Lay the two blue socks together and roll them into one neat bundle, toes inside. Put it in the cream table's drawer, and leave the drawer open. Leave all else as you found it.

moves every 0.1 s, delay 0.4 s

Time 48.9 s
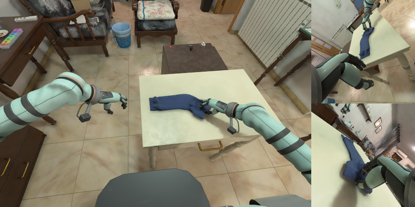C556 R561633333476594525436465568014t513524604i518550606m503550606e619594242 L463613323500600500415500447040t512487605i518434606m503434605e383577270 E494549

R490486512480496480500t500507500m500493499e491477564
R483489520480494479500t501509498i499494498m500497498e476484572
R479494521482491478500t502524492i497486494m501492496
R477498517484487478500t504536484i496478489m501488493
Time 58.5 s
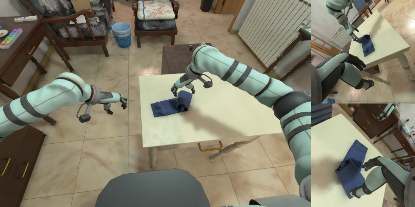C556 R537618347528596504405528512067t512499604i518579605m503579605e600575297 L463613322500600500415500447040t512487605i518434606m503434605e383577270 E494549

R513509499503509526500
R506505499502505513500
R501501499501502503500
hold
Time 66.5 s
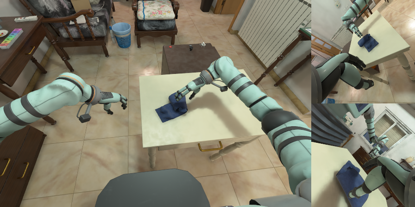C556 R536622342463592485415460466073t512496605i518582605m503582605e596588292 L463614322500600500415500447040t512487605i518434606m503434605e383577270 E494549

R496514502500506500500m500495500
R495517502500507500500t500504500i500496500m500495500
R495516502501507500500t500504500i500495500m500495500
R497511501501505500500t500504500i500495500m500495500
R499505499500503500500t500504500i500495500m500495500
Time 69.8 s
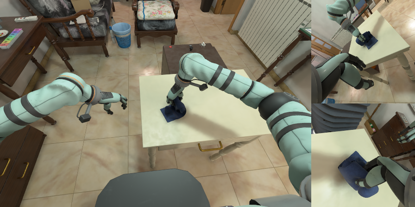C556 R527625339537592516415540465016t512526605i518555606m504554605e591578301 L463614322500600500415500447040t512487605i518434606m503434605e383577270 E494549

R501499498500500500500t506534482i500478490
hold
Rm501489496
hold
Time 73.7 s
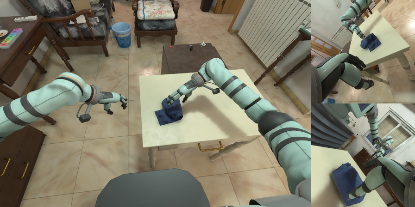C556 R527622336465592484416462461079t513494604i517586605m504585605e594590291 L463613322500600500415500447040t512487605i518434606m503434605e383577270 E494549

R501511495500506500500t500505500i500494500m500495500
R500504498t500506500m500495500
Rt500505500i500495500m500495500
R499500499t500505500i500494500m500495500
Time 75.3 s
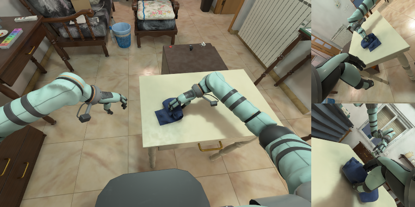C556 R527632334463592489411462474036t513514604i518563605m504563605e596597283 L463613322500600500415500447040t512487605i518434606m503434605e383577270 E494549

Rt500504500i500494500m500494500
R500501499500500498500t500504500i500493499
R503494500503500491500t500504500i500492499m500493499
R506486501506499482500t500504500i500496499m500498499
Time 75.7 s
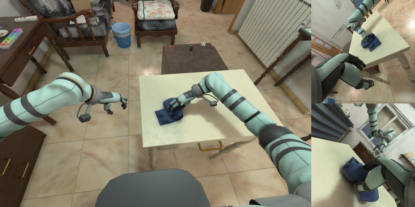C556 R526633334463592489411462474029t513518604i518559606m504559606e596598283 L463613322500600500415500447040t512487605i518434606m503434605e383577270 E494549

R502482499508499474500t500505500
R493481495510499470500t500505500
R481485490510499468500t500505500e485475530
R474490487510499467500t500505500e470477535
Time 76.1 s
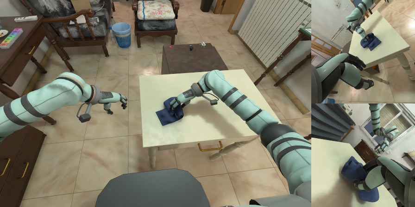C556 R527631334473596492408471472022t513520604i518554606m504555606e597596284 L463613322500600500415500447040t512487605i518434606m503434605e383577270 E494549

R472497487511499468500t500506500
R472504488511499470500t500506500
R473508488510499471500t500507500
R476510488509499473500t500508499i500499500
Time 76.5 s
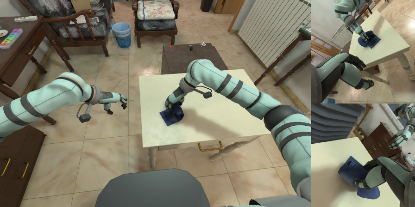C556 R524625332519598506407520470019t513524605i518554605m504556605e596585294 L463613322500600500415500447040t512487605i518434606m503434605e383577270 E494549

R486506492506499484500t500508499
R496500497502500495500
Rt502516494i499490497m500495498
R502499499500500501500t504528488i499482494m500490497
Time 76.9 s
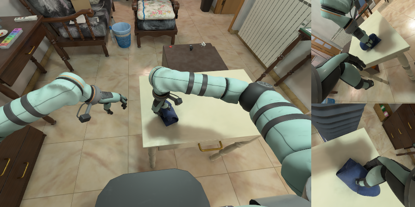C556 R513627327561577520427564475016t512527606i518555605m504556605e576576308 L463613322500600500415500447040t512487605i518434606m503434605e383577270 E494549

Rt505535480i499476490m500487495
Rt505533481
hold
Ri504479491
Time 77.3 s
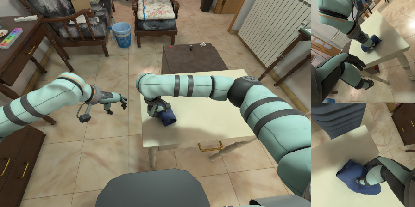C556 R511628327568570523434572477012t512531605i518555606m504556605e567573311 L463613322500600500415500447040t512487605i518434606m503434605e383577270 E494549

hold
R502498499t506529485i504482493m501493497
Rt503506499i504499501m500508502
R502497499t502472502i503522503m500528503
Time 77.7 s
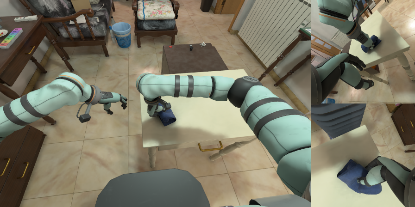C556 R511628327567570523434571477009t510532605i513553605m503553604e567573311 L463613322500600500415500447040t512487605i518434606m503434605e383577270 E494549

R502497500t502458499i501535499m500533501
R502497500t502455495i501535495m500529498
R502497500t501474495i501520495m500515497
R499496498t500491498m500511498
R492494495i500509497m500509498
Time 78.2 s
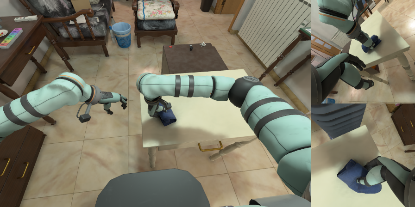C556 R511628327567570523434571477020t511528606i517558607m504562607e568573311 L463613322500600500415500447040t512487605i518434606m503434605e383577270 E494549

R489489495499500502500
R492483496497500508500t500501500i500503499m500504499e504500499
R499479497494500516500i500498501m500499500
R509477500490500526500i500496502m500497501
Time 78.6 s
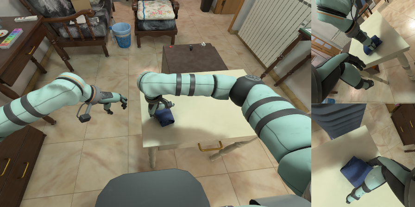C556 R512626327567570523433571477081t513488603i518587605m504587605e568572312 L463613322500600500415500447040t512487605i518434606m503434605e383577270 E494549

R515482503488500532500m500496501
R517493504488500533500
R517504504488500533500e536538464
R516511505488500534500e526541460
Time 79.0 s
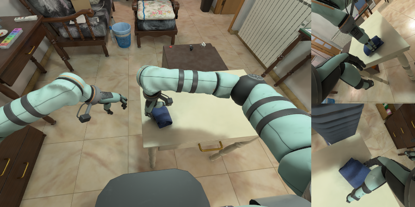C556 R508621325558579520425561474081t513489603i518593603m503594604e571572311 L463614322500600500415500447040t512487605i518434606m503434605e384577270 E494549

R513511504491501527500e516532468
R507506501496501514500
R502501499
hold
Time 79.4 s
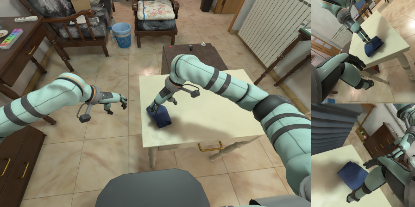C556 R513618327505600501406506467081t513489603i518589604m504590605e592588295 L463614322500600500415500447040t512487605i518434606m503434605e383577270 E494549

hold
hold
hold
R500499498
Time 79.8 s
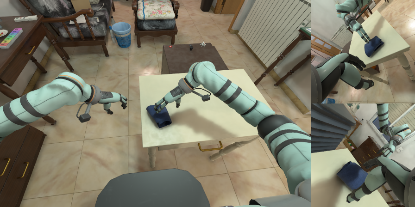C556 R515620327486599496407485468081t513489603i518589604m504590605e594592290 L463613322500600500415500447040t512487605i518434606m503434605e383577270 E494549

hold
hold
hold
hold
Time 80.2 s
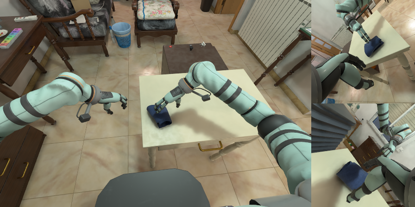C556 R515620327486599496406486468081t513489603i518589604m504590605e594592290 L463613322500600500415500447040t512487605i518434606m503434605e383577270 E494549

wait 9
R490499493500498500500
R481499487500497500500
R486498491
R495498496
hold
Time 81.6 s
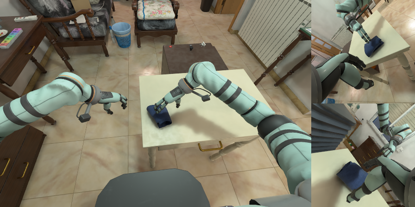C556 R515621327486599496407486467081t513489603i518589604m503590605e594592290 L463613322500600500415500447040t512487605i518434606m503434605e383577270 E494549

hold
hold
hold
hold
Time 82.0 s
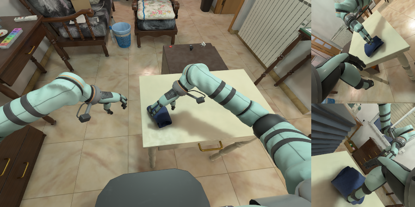C556 R510621324487599495407486465081t513489603i518589604m504590605e591593291 L463613322500600500415500447040t512487605i518434606m503434605e383577270 E494549

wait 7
R500500499t500502501m500499500 Lt500499500i500501500m500501500
R498510500500500499500t500512502i500494501m500494500 Lt500497500i500502500
R497521500500500498500t500517501i500489501m500488500 Lt501491499i500506499m500503499
R496525500501501498500t500515501i500488501m500488500 Lt500497500i500502500m500501500
R496524501502501498500t500511500i500488500m500488500 L500499499501499500500t500501500m500501500
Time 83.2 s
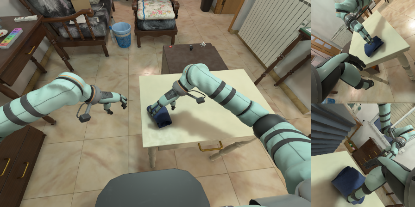C556 R510621324487599495407486465081t513489603i518589604m504590605e591593291 L463613322500600500415500447040t512487605i518434606m503434605e383577270 E494549

R498515500t500511500i500489500m500488500 L496499500502495497500i500498500
R499506499t500506500i500489500m500488500 L493499500503491493500t500502500
Rt500505500i500490500m500489500 L491500500504489491500
Rt500504500i500495500m500495500 L490500500505488491500
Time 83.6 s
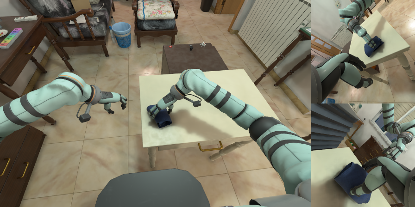C556 R509629324489599496407488466063t513504605i518579605m504580605e589596290 L463613322500600500415500447032t513482604i518438605m503436605e383577270 E494549

Ri500496500m500496500 L490501501505488491500
L490501501505488491500
Rt500504500 L490500500505488490500
Rt500503500i500497500 L491501500505488490500e502518473
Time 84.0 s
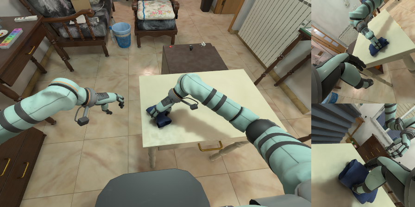C556 R508633325490599497407489466045t513510604i518567606m504567605e587598289 L461614323509600504422509438036t513485604i518437605m503436605e380580264 E494549

Rt501511499i500492499m500496499 L491501500505488491500e505520474
Rt501519497i500487497m500493498 L491501501505488491500
Rt502522496i500486497m500492498 L491501501505488490500
Rt501518496i500488497m500493498 L492501500504488490500
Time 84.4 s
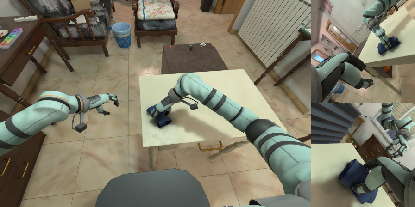C556 R508633325490599497407490466042t513510604i518564606m504564605e587598289 L456614324521597514438525426036t513485604i518436605m503436605e378585252 E494549

Rt501509498i500493499m500495500 L492501499504488491500
R501499499t501504499i499495499m500497500 L491500500505488491500
Rt500502500i499497500m500498501 L491500500505488491500
R501498499t500501500i500497500 L492501500505488491500
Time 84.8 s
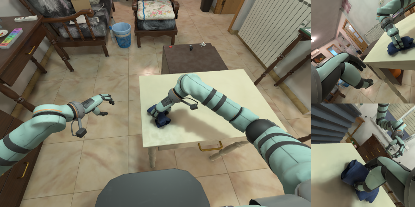C556 R508633325490599497407490466026t513520603i518557604m504559604e587598289 L453615325532591526457538418036t513485604i518436605m503436605e380593240 E494549

R501493499t500500501i500498500 L494501500504490493500
R501486500499500501500 L496501500503493495500
R500478503499501502500 L498500500502496497500
R497474507499504503500
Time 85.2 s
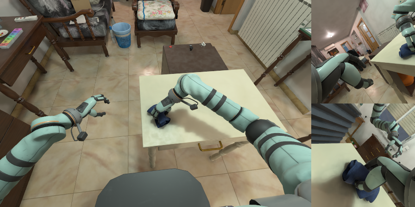C556 R508633325490599497407489466024t513521603i517556605m504558605e587598289 L449615326539584538479548415036t513485604i518436605m503436605e386602229 E494549

R490475517499508502500t500502500 L500498499
R484480527500512501500e483493514
R481482532500514500500e479494514 L500499499
R481483533500515500500i500499500
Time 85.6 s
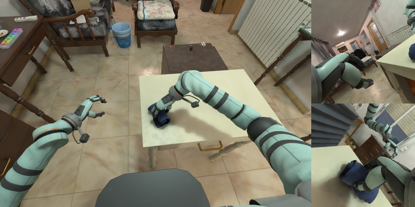C556 R508628325489599496407488467026t512518605i518556605m504557605e588596291 L446616326542579546493553416036t513485604i518436605m503436605e393608222 E494549

R481483534501515500500
R483484531501514500500
R490489519501509500500
hold
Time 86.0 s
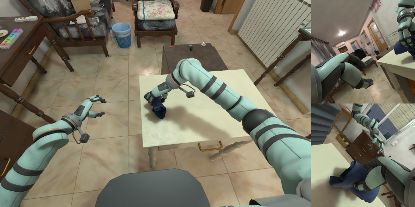C556 R502619336486599497403486482026t512517605i518556605m504557605e583592297 L446616326542578546493553416036t513485604i518436605m503436605e393608222 E494549

hold
hold
hold
hold
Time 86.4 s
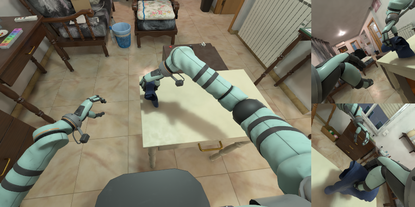C556 R495613349486599500401486501026t512518605i518556605m504557605e575587302 L446616326542578546493553416036t513485604i518436605m503436605e393608222 E494549

L501498499
hold
hold
hold
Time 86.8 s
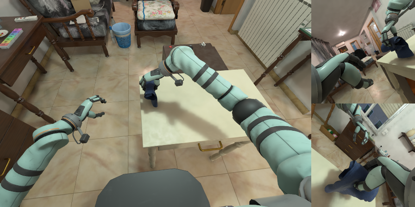C556 R495613349486599500401486501026t512518605i518556605m504557605e575588302 L446616326542578546493553416036t513485604i518436605m503436605e393608222 E494549

hold
hold
hold
hold
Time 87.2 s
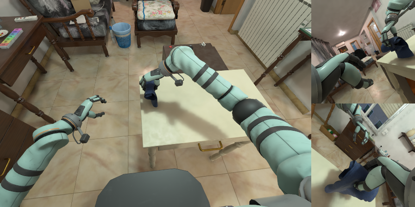C556 R495614349486599500401486501026t512518605i518556605m504557605e575588302 L446616326542578546493553416036t513485604i518436605m503436605e393608222 E494549

Rt501502500
hold
hold
hold
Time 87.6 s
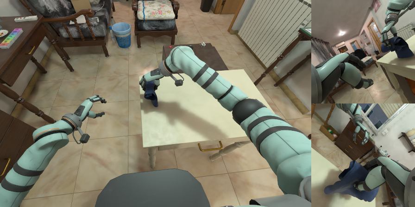C556 R495614349486599500401486501026t512518605i518556605m504557605e575588302 L446616326542578546493553416036t513485604i518436605m503436605e393608222 E494549

hold
hold
hold
hold
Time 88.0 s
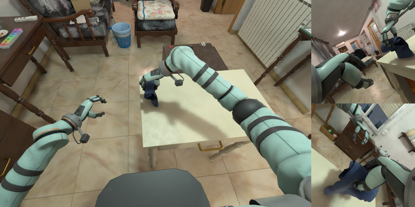C556 R495614349486599500401486501026t512518605i518556605m504557605e575588302 L446616326542578546493553416036t513485604i518436605m503436605e393608222 E494549

hold
hold
hold
hold
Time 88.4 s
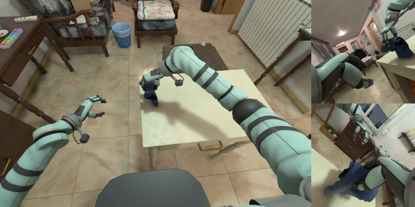C556 R495614349486599500401486501026t512518605i518556605m504557605e575588302 L446616326542578546493553416036t513485604i518436605m503436605e393608222 E494549

B498496500
B496489500
R503498499 B493481500
L505497498 B490474501
B486467501
B484461501
B482455500
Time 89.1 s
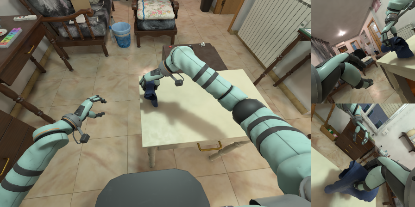C556 R496614349487599500401487501026t512518605i518556605m504557605e579588302 L447616326542578546493553416036t513485604i518436605m503436605e396608221 E494549

B480449500
B478445501
B476441501
B475439501
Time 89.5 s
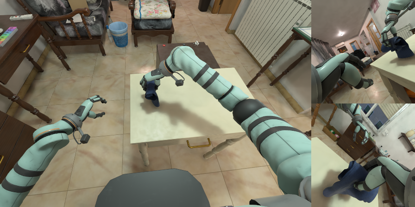C556 R496613349486599500401486501026t512518605i518556605m504557605e579588301 L447616326542578546493553416036t513485604i518436605m503436605e397608221 E494549

B475437501
B475436501
B474435501
B475436501
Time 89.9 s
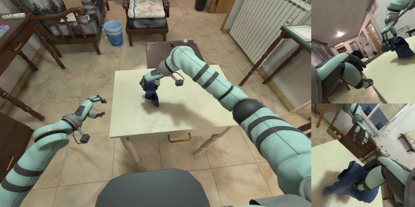C556 R495614349486599500401486501026t512518605i518556605m504557605e576588302 L447616326542578546493553416036t513485604i518436605m503436605e394608222 E494549

B476439501
B477442501
B478445500
B479450500
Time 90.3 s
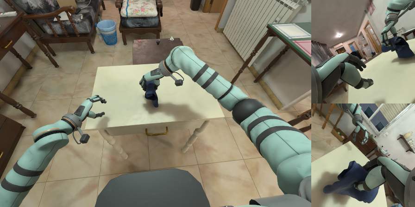C556 R495614349486599500401486501026t512518605i518556605m504557605e579588301 L447616326542578546493553416036t513485604i518436605m503436605e397608221 E494549

B482455501
B485461501
B487468501
B489475500
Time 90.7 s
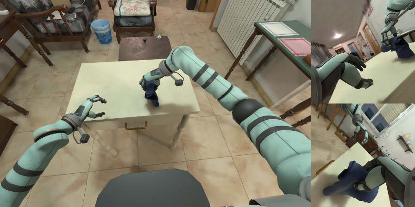C556 R495614350486599500401486501026t512518605i518556605m504557605e575588303 L446616326542579546493553416036t513485604i518436605m503436605e393608222 E494549

B493482500
B496489500
hold
hold
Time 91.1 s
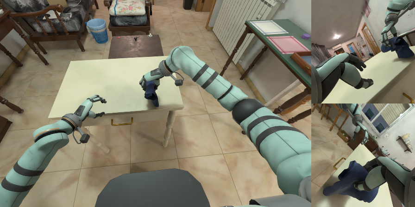C556 R495614350486599500401486501026t512518605i518556605m504557605e574588303 L446616326541579546493553416036t513485604i518436605m503436605e392608222 E494549

hold
hold
hold
hold
